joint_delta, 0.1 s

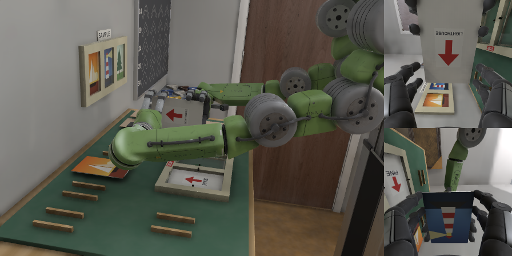R joints 6 -27 83 25 128 -117 -59, 464 12 181, 2 100 -1, 0 1 100, 96, tips 18 -56 147, 18 57 147, -18 57 147, -18 -56 147. L joints 9 11 53 17 132 -124 -57, 565 27 181, -1 -100 0, 0 0 -100, 108, tips 18 62 147, 18 -62 146, -18 -62 147, -18 62 147. Torso joints 772. Base. Camera 352 924 489, 12 -93 -35, -99 -15 7

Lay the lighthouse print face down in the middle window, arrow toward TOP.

R500500500500500500500485t500503500i500495501m500495501r500507501 L492496501505494513495499t500499500i500500500m500499500r500500500 B500500500
